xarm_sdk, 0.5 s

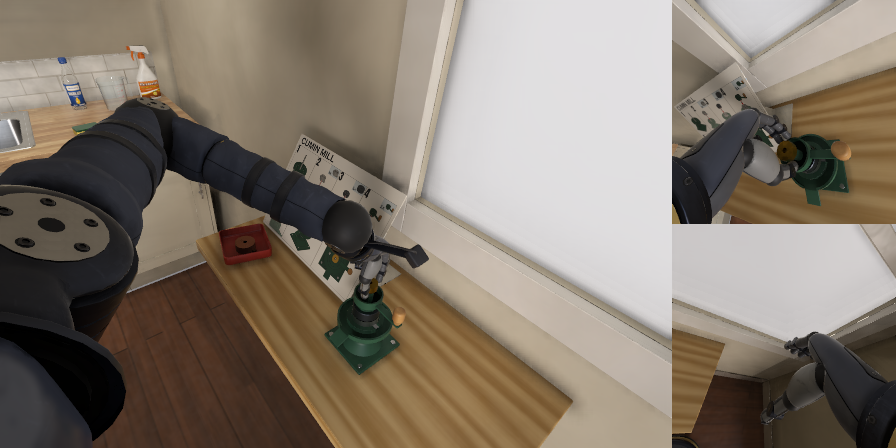R 546 18 549, 0 0 -100, 100 0 0, 96, tips 15 -12 123, 21 106 124, 4 106 125, -13 107 122, -28 104 102. L 442 431 178, 0 -1 -100, -73 -69 0, 36, tips 15 -21 124, 24 -73 126, 6 -73 125, -10 -40 66, -22 -40 59. Camera 195 12 661, 30 75 -59, 94 -34 5
right.set_servo_cartesian([545.8, 17.5, 548.9, 180.0, 0.1, 90.0])
right.set_gripper_position(850)
right.move_thumb(14.9, -12.0, 123.1)
right.move_index(21.1, 105.6, 124.2)
right.move_middle(3.9, 106.3, 125.3)
right.move_ring(-12.6, 106.7, 121.6)
right.move_little(-28.2, 104.3, 102.2)
left.set_servo_cartesian([442.1, 431.2, 177.6, 179.7, -0.6, -46.6])
left.set_gripper_position(323)
left.move_thumb(14.8, -21.2, 124.2)
left.move_index(23.8, -72.7, 125.6)
left.move_middle(6.1, -72.7, 124.8)
left.move_ring(-9.8, -39.8, 66.3)
left.move_little(-21.5, -39.6, 59.1)

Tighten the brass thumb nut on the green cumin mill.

right.set_servo_cartesian([546.4, 17.4, 548.8, 180.0, 0.0, 90.0])
left.set_servo_cartesian([442.0, 430.9, 176.7, 180.1, 0.2, -5.4])
left.set_gripper_position(325)
left.move_thumb(14.4, -20.4, 124.2)
left.move_index(23.6, -73.1, 125.4)
left.move_middle(6.1, -72.8, 124.8)
left.move_ring(-9.8, -39.7, 66.3)
left.move_little(-21.3, -39.6, 59.2)
